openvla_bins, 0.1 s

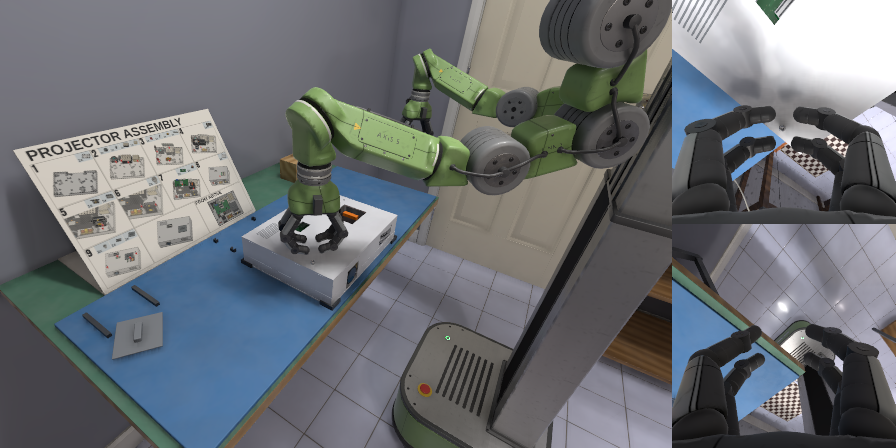R 264 -279 1181, -6 85 53, 97 -7 22, 47, tips 18 -32 147, 18 32 147, -18 31 146, -18 -32 147. L -47 47 668, -6 85 53, 97 -7 21, 16, tips 18 16 131, 18 -16 130, -18 -16 131, -18 16 131. Base. Camera 506, 6 -84 -53

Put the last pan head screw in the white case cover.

128 128 128 128 128 128 96 128 128 128 128 128 128 128 128 128 128 128 128 126 124 134 129 127 128 29 128 128 128 128 128 128 128 128 128 128 128 128 128 128 128
